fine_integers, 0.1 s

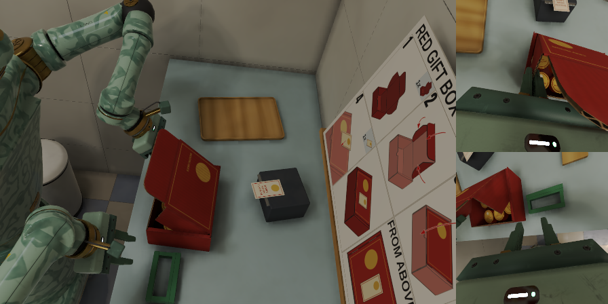R 489 -186 134, 46 30 -83, 8 -95 -30, 36. L 541 101 113, 66 1 -75, 2 -100 1, 3. Base. Camera 660 -527 919, 2 63 -77, 99 9 9
48880,-18552,13409,-27419,-86,-6928,3627,54128,10072,11259,29361,361,11130,289,0,0,0

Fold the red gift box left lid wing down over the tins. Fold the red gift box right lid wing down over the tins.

48631,-18841,13934,-25809,915,-4075,3627,54205,10079,11169,29397,395,11116,579,-3,-3,0
